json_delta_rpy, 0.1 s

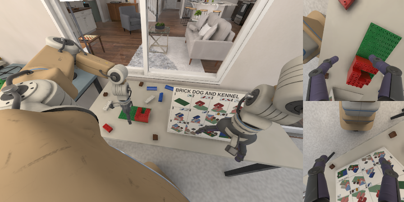R 344 -39 244, 0 0 -100, 0 100 0, 126, tips 0 -74 146, 0 74 147. L 253 401 87, 1 0 -100, 56 83 1, 76, tips 0 47 145, 0 -46 146. Base. Head 42 48. Camera 81 55 638, 49 44 -75, 67 -74 0

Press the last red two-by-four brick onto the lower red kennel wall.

{"left": {"position": {"x": -21.0, "y": 12.7, "z": -1.1}, "rotation": {"roll": -0.1, "pitch": 0.1, "yaw": 6.0}}}
